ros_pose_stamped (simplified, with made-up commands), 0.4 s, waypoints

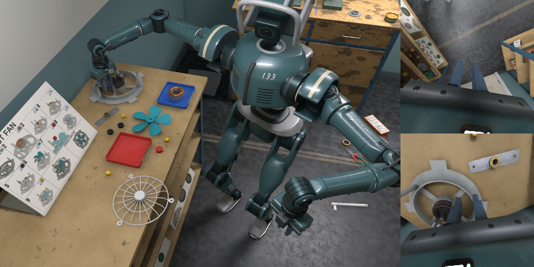R 350 -626 97, 0 0 -100, 99 11 0, 24. L 429 366 149, 0 0 -100, 20 98 0, 20. Base. Camera 903 475 1065, -48 -45 -75, -67 74 -2
right_pose: {position: {x: 0.3497, y: -0.6260, z: 0.0970}, orientation: {x: 0.667, y: 0.745, z: 0.000, w: 0.003}}
right_gripper: {position: 0.0242}
left_pose: {position: {x: 0.4290, y: 0.3657, z: 0.1490}, orientation: {x: -0.101, y: -0.995, z: 0.001, w: 0.001}}
left_gripper: {position: 0.0200}
base: {forward: 0.0000, left: 0.0000, turn_left: 0.000}

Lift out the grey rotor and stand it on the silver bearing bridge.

right_pose: {position: {x: 0.2728, y: -0.6862, z: 0.1344}, orientation: {x: 0.668, y: 0.744, z: 0.000, w: 0.002}}
left_pose: {position: {x: 0.4290, y: 0.3657, z: 0.1490}, orientation: {x: -0.100, y: -0.995, z: 0.001, w: 0.001}}
base: {forward: 0.0001, left: -0.0001, turn_left: 0.000}
